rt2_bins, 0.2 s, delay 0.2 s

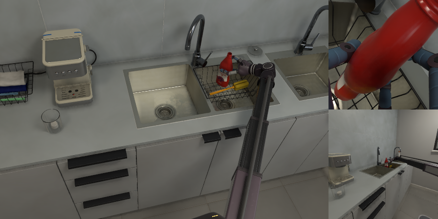R 1001 -396 42, 72 59 -38, 64 -76 3, 46, tips 0 -41 146, 22 17 145, -18 15 144. Camera -133 321 1140, 62 -20 -76, -25 -97 5

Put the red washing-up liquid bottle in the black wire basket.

0 128 128 128 128 128 128 199 128 129 128 127 127 128 128 128 128
